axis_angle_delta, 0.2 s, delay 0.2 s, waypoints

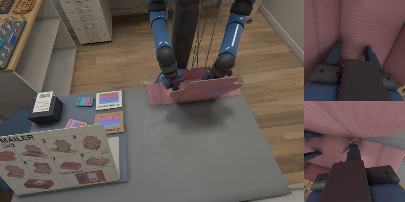R 415 -164 63, 29 26 -92, 31 -94 -17, 0. L 394 -3 17, 0 -17 -99, -100 1 0, 62. Base. Camera 848 -333 761, -50 4 -86, 13 99 -2

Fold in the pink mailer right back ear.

right position: 2.0 4.7 -3.2; rotation: -0.89 -0.44 0.11 9.5; gripper: 0.0
left position: -0.1 0.1 -1.0; rotation: -0.79 0.35 0.51 0.2
base: 0.1 0.0 0.0
